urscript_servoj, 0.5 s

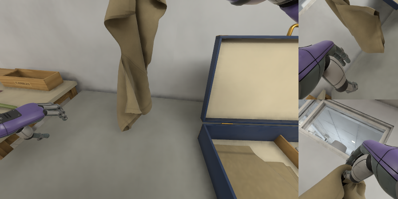R joints 139 15 -68 90 29 -70 64, 618 76 627, 79 22 -57, 55 15 82, 3, tips 16 41 123, 21 60 124, 4 59 125, -13 56 122. L joints 91 107 -78 132 61 -11 13, 442 330 228, 48 -4 -88, -75 50 -43, 55, tips 15 -12 124, 21 -82 125, 4 -82 125, -13 -82 122. Torso joints 400. Base. Head 3 36. Camera 184 4 536, 81 4 -59, 5 -100 0
servoj([2.4242, 0.2615, -1.1890, 1.5762, 0.5114, -1.2260, 1.1142]) # right
rq_move(246) # right
set_thumb([0.016, 0.041, 0.123]) # right
set_index([0.021, 0.060, 0.124]) # right
set_middle([0.004, 0.059, 0.125]) # right
set_ring([-0.013, 0.056, 0.122]) # right
servoj([1.5860, 1.8716, -1.3575, 2.3108, 1.0649, -0.1945, 0.2346]) # left
rq_move(109) # left
set_thumb([0.015, -0.012, 0.124]) # left
set_index([0.021, -0.082, 0.125]) # left
set_middle([0.004, -0.082, 0.125]) # left
set_ring([-0.013, -0.082, 0.122]) # left
set_torso([0.400])
set_base([0.000, 0.000, 0.0000])
set_head([0.0526, 0.6293])

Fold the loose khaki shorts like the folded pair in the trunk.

servoj([2.4584, 0.2609, -1.2055, 1.5566, 0.5373, -1.2141, 1.1183]) # right
rq_move(255) # right
set_thumb([0.016, 0.049, 0.120]) # right
set_index([0.020, 0.055, 0.123]) # right
set_middle([0.005, 0.057, 0.124]) # right
set_ring([-0.013, 0.056, 0.121]) # right
servoj([2.1875, 1.7860, -2.0577, 2.3935, 0.1860, -0.2222, 0.6430]) # left
rq_move(71) # left
set_thumb([0.015, -0.006, 0.124]) # left
set_index([0.021, -0.087, 0.125]) # left
set_middle([0.004, -0.088, 0.125]) # left
set_ring([-0.013, -0.089, 0.122]) # left
set_torso([0.399])
set_head([0.0519, 0.6311])
